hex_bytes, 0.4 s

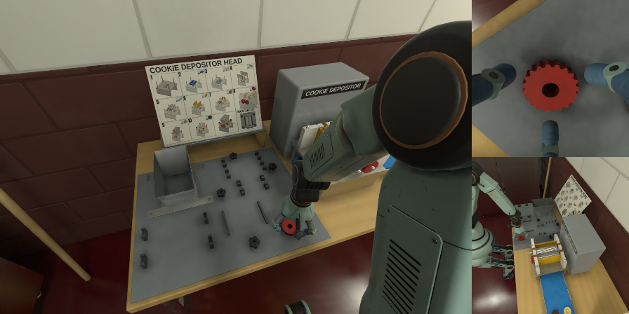R 180 625 316, 0 100 0, -73 0 68, 69, tips 0 -43 146, 37 21 146, -37 21 146. Base. Camera 1437, 0 70 71, 100 0 0

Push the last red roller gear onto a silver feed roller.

7FC8048787F17EE802820800800800800800800800800800800800800
